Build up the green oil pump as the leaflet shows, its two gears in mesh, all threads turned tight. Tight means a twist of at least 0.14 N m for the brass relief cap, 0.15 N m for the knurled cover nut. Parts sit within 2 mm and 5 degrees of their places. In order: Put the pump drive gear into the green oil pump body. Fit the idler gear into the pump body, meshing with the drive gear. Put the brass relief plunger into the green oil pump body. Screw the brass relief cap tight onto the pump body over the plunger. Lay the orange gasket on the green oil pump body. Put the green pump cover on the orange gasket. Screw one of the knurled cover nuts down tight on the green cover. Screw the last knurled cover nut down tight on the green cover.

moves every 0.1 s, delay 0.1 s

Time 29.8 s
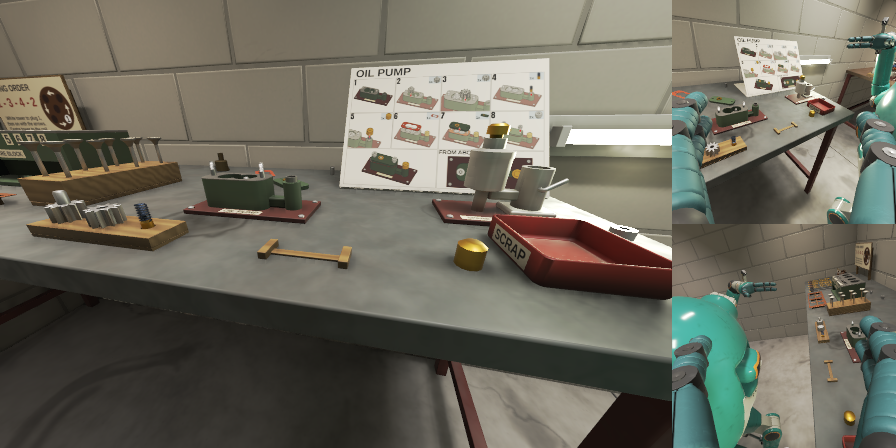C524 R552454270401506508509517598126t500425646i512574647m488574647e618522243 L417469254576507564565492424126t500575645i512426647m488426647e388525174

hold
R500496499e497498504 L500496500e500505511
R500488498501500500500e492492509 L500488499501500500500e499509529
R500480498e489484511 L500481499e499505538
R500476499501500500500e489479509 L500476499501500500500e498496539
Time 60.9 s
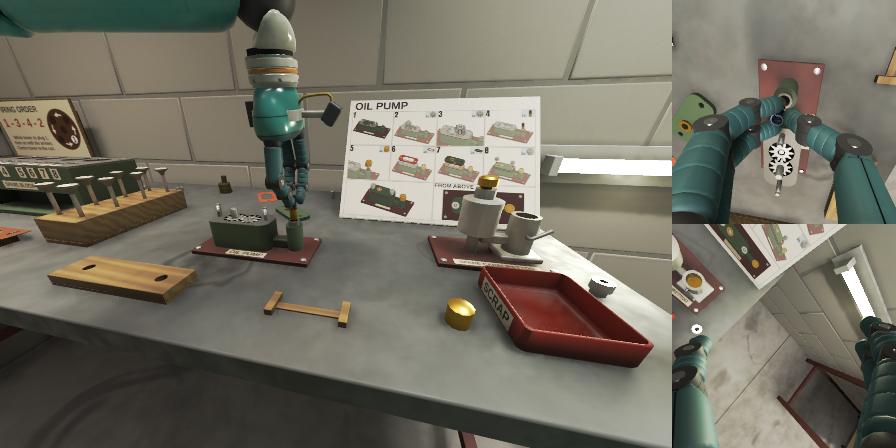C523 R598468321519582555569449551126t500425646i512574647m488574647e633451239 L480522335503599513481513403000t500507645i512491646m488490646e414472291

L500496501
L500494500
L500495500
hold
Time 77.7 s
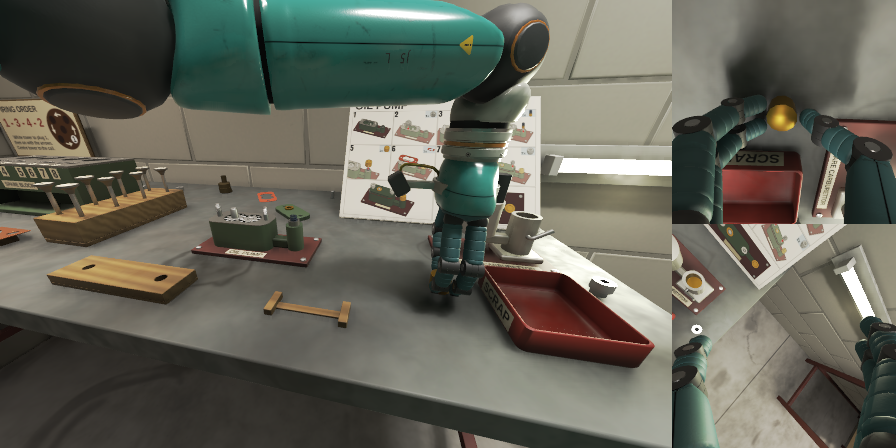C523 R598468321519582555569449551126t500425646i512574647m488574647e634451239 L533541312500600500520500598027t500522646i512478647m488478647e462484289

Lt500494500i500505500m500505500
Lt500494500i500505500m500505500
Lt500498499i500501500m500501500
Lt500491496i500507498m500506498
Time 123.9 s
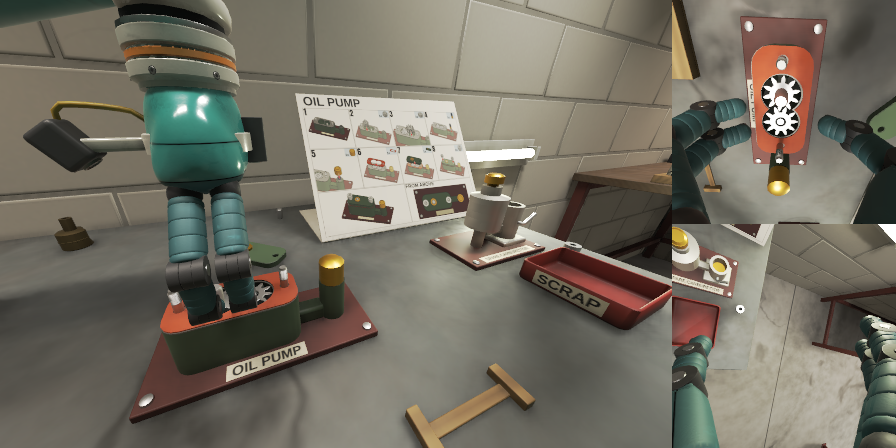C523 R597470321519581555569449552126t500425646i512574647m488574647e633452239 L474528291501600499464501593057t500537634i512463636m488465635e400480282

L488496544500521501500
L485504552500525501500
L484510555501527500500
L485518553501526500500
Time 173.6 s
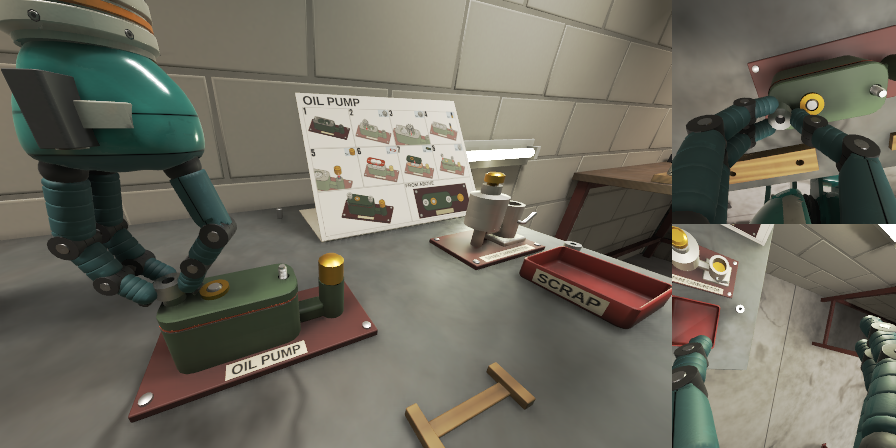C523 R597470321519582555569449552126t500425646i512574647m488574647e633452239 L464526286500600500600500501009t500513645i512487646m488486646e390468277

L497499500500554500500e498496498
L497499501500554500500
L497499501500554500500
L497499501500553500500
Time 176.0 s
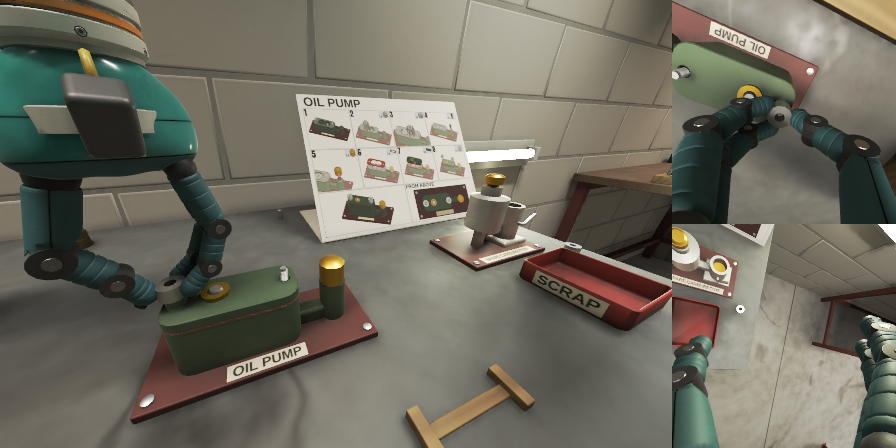C523 R597470321519581555569449552126t500425646i512574647m488574647e634452239 L463526285500600500425500434010t500513645i512484646m488488645e389468276

hold
Rt500504500i500496500m500496500 Lt500483492i500515495m500508497
R500500501499499500500t500512500i500488500m500488500 Lt500494498i500505499m500503499
R500500501499498499500 Lt500501500i500499500m500499500
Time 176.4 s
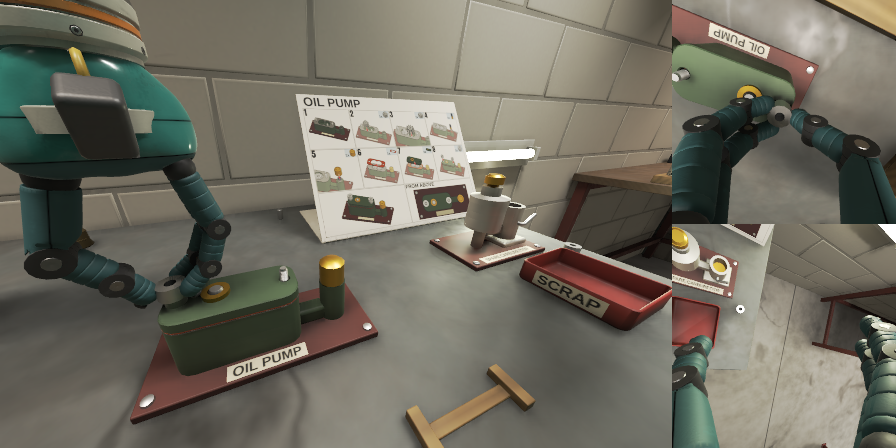C523 R597470321519582555569449552126t500426646i512573647m488573647e634452239 L463526285500600500424500435010t500513645i512484646m488488645e389468276

R501500502498496499500t500510499i500490499m500490499 Lt500502500i500498500m500498500
R501500503496494498500t500507500i500489500m500489500 L501497501t500502500i500497500m500497500
R500500504495493498500t500506500i500489500m500489500 L500489501t500502500i500497500m500496500
R500500504495492498500t500506500i500488500m500488500 L496480503501499501500t500501499i500499500
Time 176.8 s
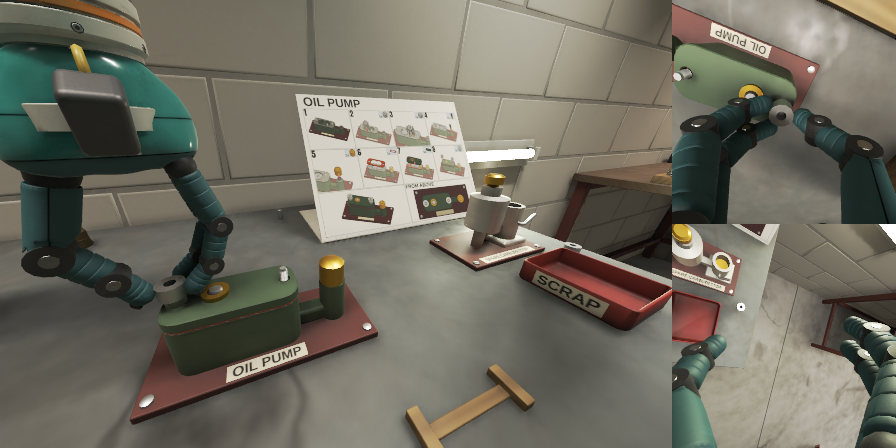C523 R597470322517583553564450558101t500440646i512558647m488558647e633453241 L463526285500600500424500435016t500517646i512482647m488486645e389468276

R500500504495492498500t500506500i500489500m500489500 L485470512506494501500t500502499e488476490
R500500504496493498500t500507500i500488500m500488500 L471463522510489501500t500502500m500498501
R500499503496493498500t500508500i500488500m500488500 L459459529515485501500t500502500m500498501
R500499503495493498500t500509500i500488500m500488500 L450460533519481501500m500498501
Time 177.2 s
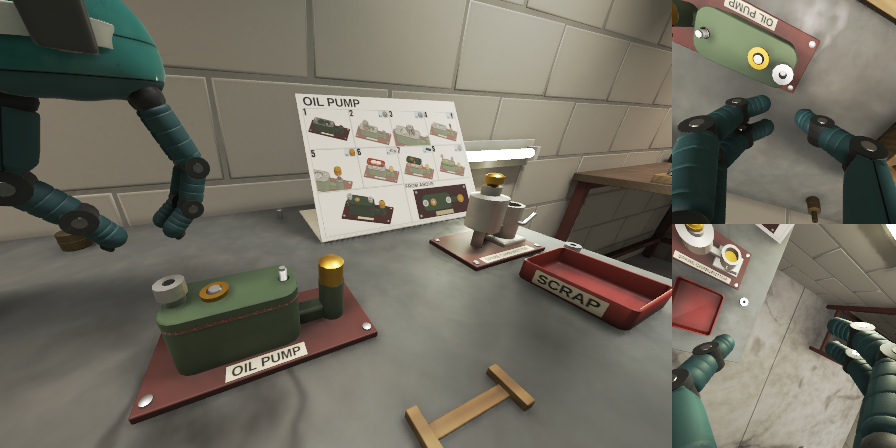C523 R597470324514586548556452568079t500447646i512544647m488544647e632455245 L456513291499600508430505429020t500519645i512480647m488483646e384458271

R500500504495493499500t500509500i500488500m500488500 L447469532520480499500t500501500m500498500
R500500504495493499500t500509500i500488500m500488500e497499507 L447482529520481498500
R500500504495492499500t500509500i500489500m500489500e496496507 L448501525520482497500m500499500
R500500504495493499500t500512500i500494500m500494500e496496507 L452518520519484496500t500501500
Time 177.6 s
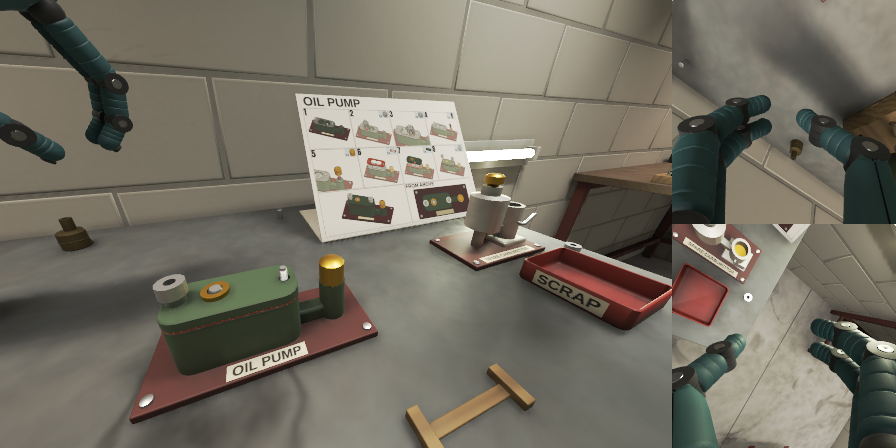C523 R597470325511589543547457577054t500458646i512530647m488530647e630455248 L433500305493593536453529417022t500520645i512480647m488481646e370450252

R500499504495493499500t500512500i500496500m500496500e496496507 L463521514515489496500
R500502504494493499500t500512500e496499508 L477519507510493497500
R501507504494493499500t500505499i500495499m500495499e497499506 L490509503
R501515505495493499500t500503500i500500499m500500499e499500502
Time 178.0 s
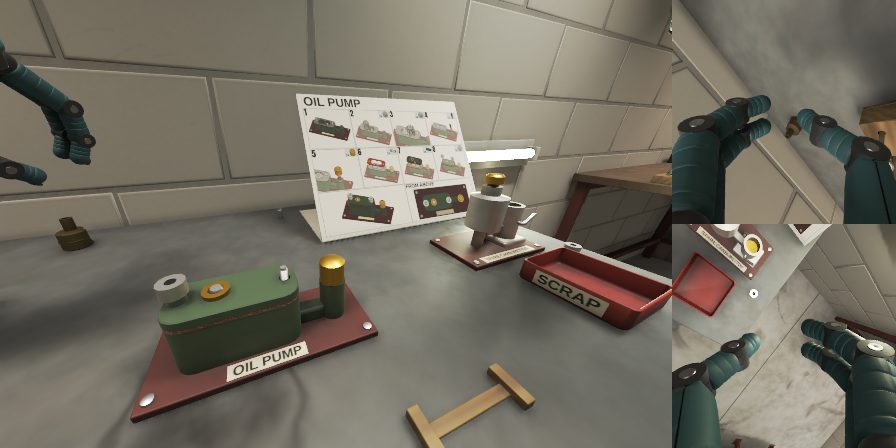C523 R597470327509593537537463585034t500472646i512523647m488523647e629454252 L417507312489583554470549418023t500521645i512480647m488481646e363450236

R501525504495493499500t500503500i500501500m500501500 L500501500
R500531504495493500500
R500536504494493500500 L500501500500500500500
R500535504494494500500
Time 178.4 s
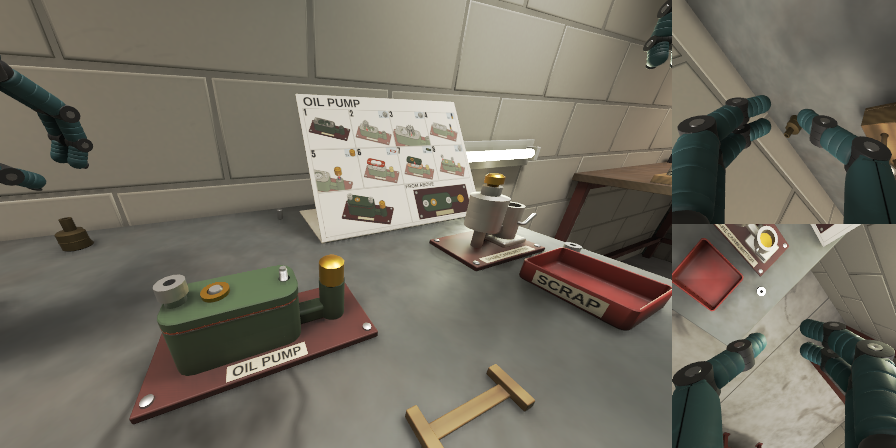C523 R597480328506595530527470592029t500476646i512522646m488522646e629456252 L416508312489583555471550419023t500521645i512480647m488481646e363450235

R500535504494494500500
R501536504494493500500
R501535504494493500500
R500535504494494500500
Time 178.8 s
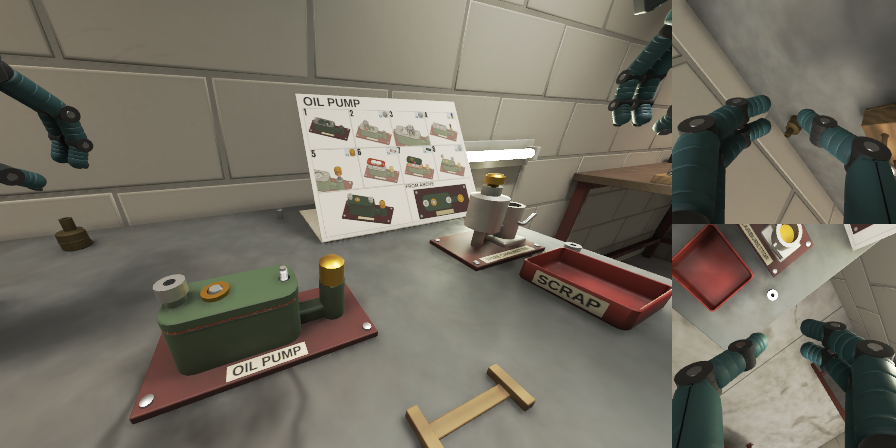C523 R597496330504598521517479596029t500477646i512522647m488522647e628462254 L416508312489583555471550419023t500521645i512480647m488481646e363450235

R500536504494494501500
R500536504494494501500
R501536503494494501500
R500535504494494501500
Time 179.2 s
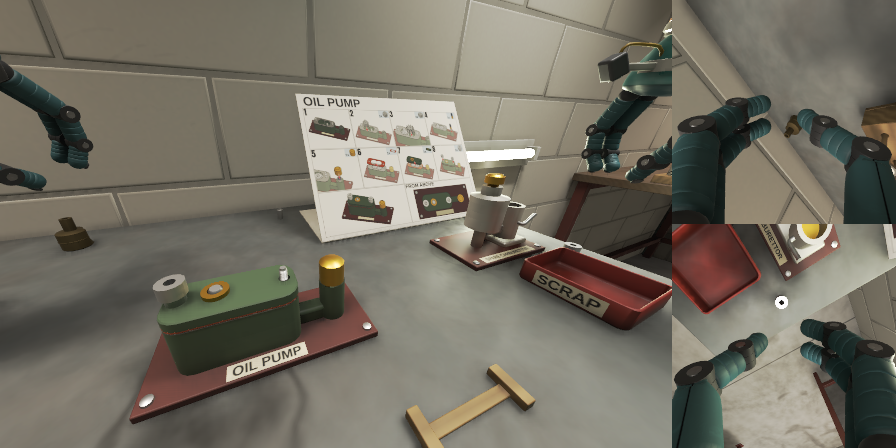C523 R597512332502599511507488599029t500477646i512522647m488522647e626469257 L416508312489583555471550419023t500521645i512480647m488481646e363450235

R500534504494494501500
R500532504495494501500
R500524503496496500500
R500515501497498500500
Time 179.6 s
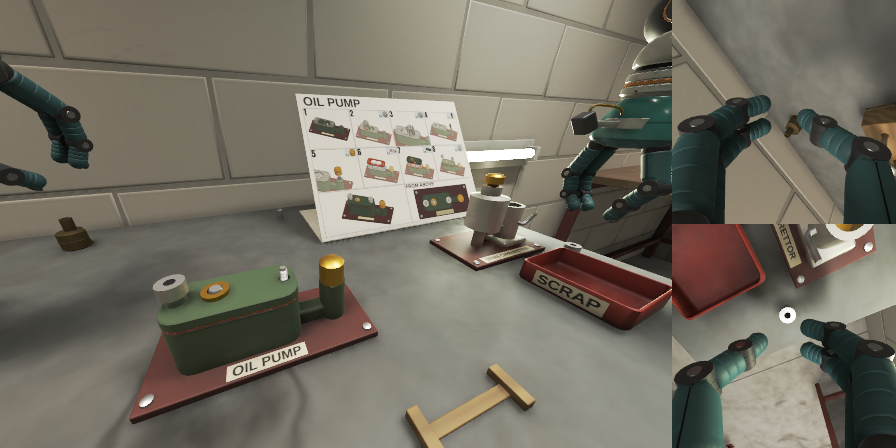C523 R597527333500600502498498600029t500477646i512522647m488522647e623476261 L416508312489583555471550419023t500521645i512480647m488481646e363450235

R500506500499499500500
hold
R500500500
hold
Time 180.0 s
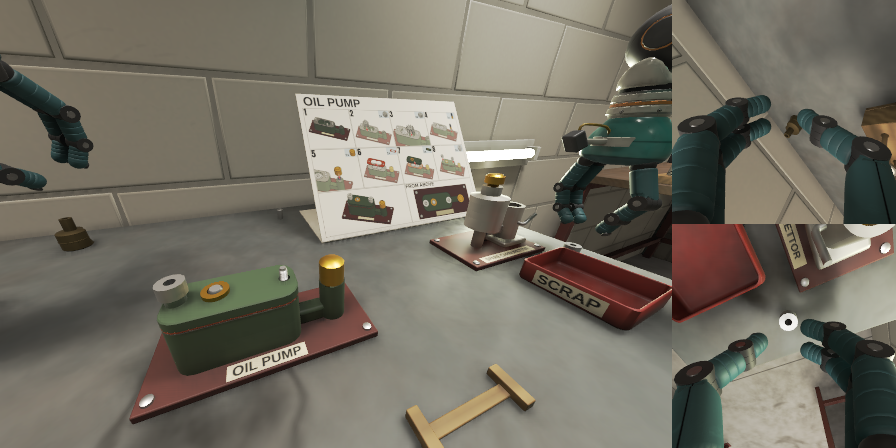C523 R597531333500600500496500600029t500477646i512522647m488522647e622477262 L416507312489583555471550419023t500521645i512480647m488481646e363450235

hold
R500502501
R499504501
R499508501
R499511502
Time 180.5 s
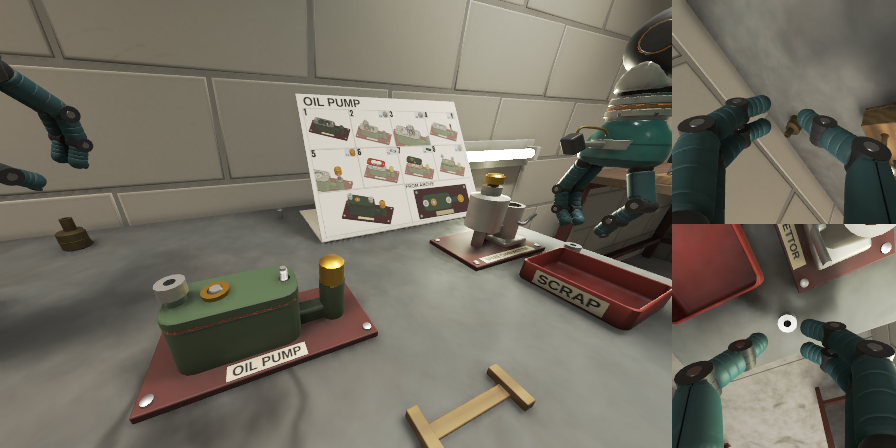C523 R597532334500600500496500600029t500477646i512522647m488522647e622478263 L416508312489583555471550419023t500521645i512480647m488481646e363450235

R499513501
R500513500
R501512500
R500512500
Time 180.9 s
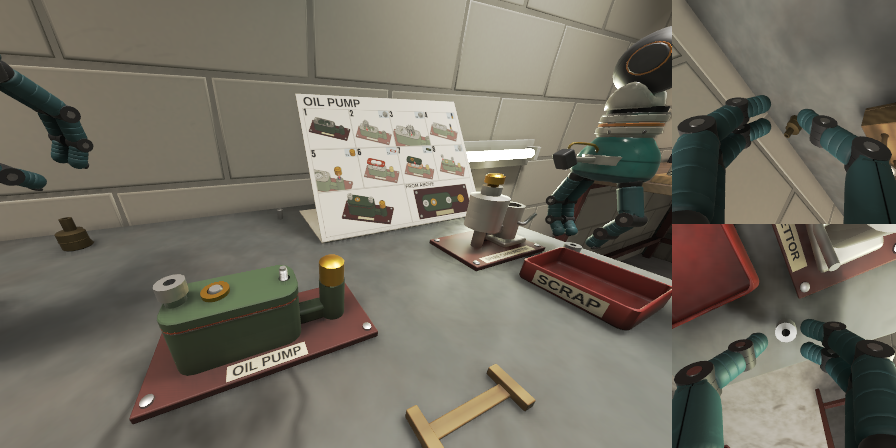C523 R597538334500600500496500600029t500477646i512522647m488522647e621480263 L416508312489583555471550419023t500521645i512480647m488481646e363450235

R500510500
R500507500
hold
R500501500
